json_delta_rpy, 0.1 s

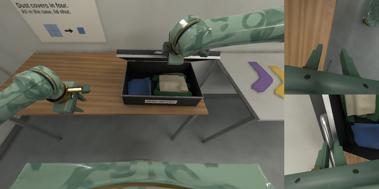R 539 -119 350, 73 -2 -69, -69 2 -73, 12. L 360 271 208, 24 -1 -97, -97 3 -24, 40. Base. Head 0 54. Camera 119 0 626, 58 0 -81, 0 -100 0

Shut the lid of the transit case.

{"right": {"position": {"x": -8.6, "y": 0.3, "z": -11.1}, "rotation": {"roll": 0.0, "pitch": 0.3, "yaw": 0.0}, "grip": 0.08}}
